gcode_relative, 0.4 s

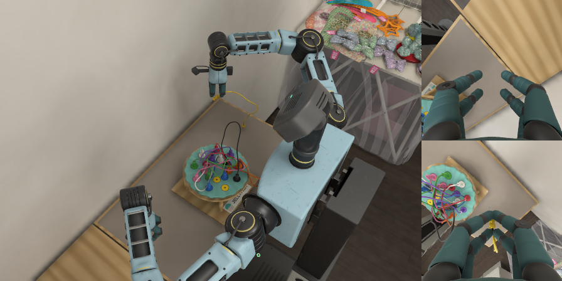R 485 -213 332, 1 1 -100, 66 -75 0, 0, tips 19 -3 132, 19 7 133, -19 9 133, -19 -6 133. L 363 337 230, 0 0 -100, 68 73 0, 30, tips 18 23 131, 19 -23 131, -19 -23 131, -19 23 131. Base. Camera -99 628 1360, 36 -50 -79, -81 -59 0

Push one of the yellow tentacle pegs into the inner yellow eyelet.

T1 G91 G1 X-3.4 Y6.9 Z4.4 A-0.4 B0.6 C4.1 S0.0
T2 G91 G1 X0.0 Y0.3 Z-0.1
